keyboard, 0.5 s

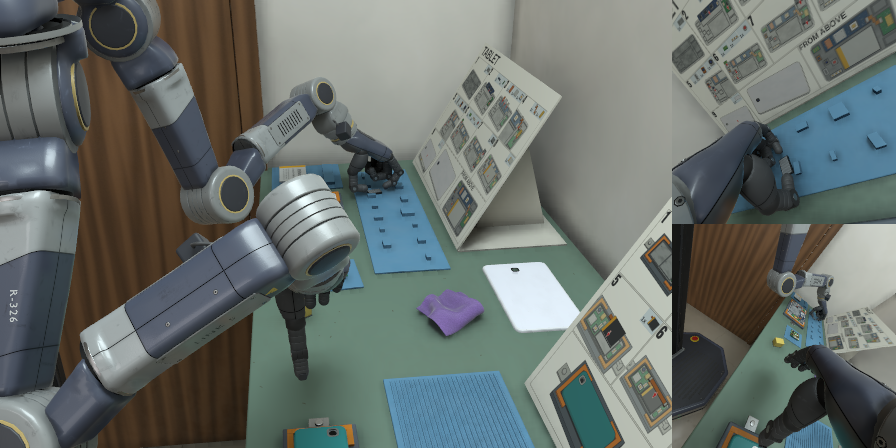R -52 444 629, -1 100 9, -5 -9 100, 96, tips 15 -12 123, 21 106 124, 4 106 125, -13 107 122, -28 104 102. L 64 552 1264, 2 100 0, -96 2 -28, 18, tips 17 -24 106, 17 -70 108, 6 -44 74, -10 -40 66, -22 -39 59. Base. Camera 559, -1 44 90, 100 3 0

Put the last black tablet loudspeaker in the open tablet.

L> f4 x7 thumb 0 -5 0 index 0 5 1
